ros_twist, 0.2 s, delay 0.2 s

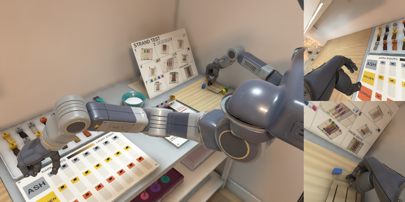R 565 -466 41, 0 0 -100, 98 -21 0, 2, tips 16 34 122, 17 58 123, 6 44 73, -10 41 64, -21 39 58. L 457 525 165, 0 0 -100, -71 -70 0, 36, tips 16 -21 124, 24 -72 126, 6 -72 125, -10 -40 66, -22 -39 60. Base. Camera -43 627 692, 58 -59 -56, -70 -72 3

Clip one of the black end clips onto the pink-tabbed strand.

right_twist: {linear: {x: 0.000, y: 0.000, z: 0.000}, angular: {x: 0.00, y: 0.00, z: 0.00}}
right_gripper: {position: 0.013}
right_thumb: {thumb_x: 0.001, thumb_y: 0.006, thumb_z: 0.001}
right_index: {index_x: 0.002, index_y: -0.007, index_z: -0.004}
right_middle: {middle_x: 0.000, middle_y: 0.000, middle_z: 0.000}
right_ring: {ring_x: 0.000, ring_y: 0.000, ring_z: 0.000}
right_little: {little_x: 0.000, little_y: 0.000, little_z: 0.000}
left_twist: {linear: {x: 0.000, y: 0.000, z: 0.000}, angular: {x: 0.00, y: 0.00, z: 0.00}}
left_gripper: {position: 0.036}
left_thumb: {thumb_x: 0.000, thumb_y: 0.000, thumb_z: 0.000}
left_index: {index_x: 0.000, index_y: 0.000, index_z: 0.000}
left_middle: {middle_x: 0.000, middle_y: 0.000, middle_z: 0.000}
left_ring: {ring_x: 0.000, ring_y: 0.000, ring_z: 0.000}
left_little: {little_x: 0.000, little_y: 0.000, little_z: 0.000}
cmd_vel: {linear: {x: 0.000, y: 0.000}, angular: {z: 0.00}}
